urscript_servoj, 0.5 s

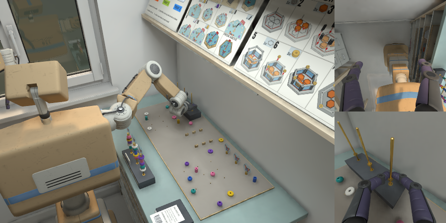R joints 118 43 120 105 50 -57 -101, 290 -772 96, 59 -69 -42, -76 -65 -1, 1, tips 0 -8 146, 0 9 146. L joints 157 -8 -143 77 -37 75 -89, 398 98 320, 0 0 -100, 0 -100 0, 126, tips 0 75 146, 0 -74 147. Torso joints 474. Base. Camera -953 -87 1001, 77 -32 -56, -42 -91 -5
servoj([2.0641, 0.7464, 2.0861, 1.8278, 0.8736, -0.9903, -1.7675]) # right
rq_move(253) # right
set_thumb([0.000, -0.008, 0.146]) # right
set_index([0.000, 0.009, 0.146]) # right
servoj([2.7351, -0.1397, -2.4992, 1.3484, -0.6371, 1.3136, -1.5523]) # left
rq_move(0) # left
set_thumb([0.000, 0.075, 0.146]) # left
set_index([0.000, -0.074, 0.147]) # left
set_torso([0.474])
set_base([0.000, 0.000, 0.0000])

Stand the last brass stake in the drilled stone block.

servoj([2.0648, 0.7452, 2.0805, 1.8294, 0.8805, -0.9891, -1.7691]) # right
rq_move(234) # right
set_thumb([0.000, -0.014, 0.146]) # right
set_index([0.000, 0.015, 0.147]) # right
set_base([0.000, 0.000, -0.0002])
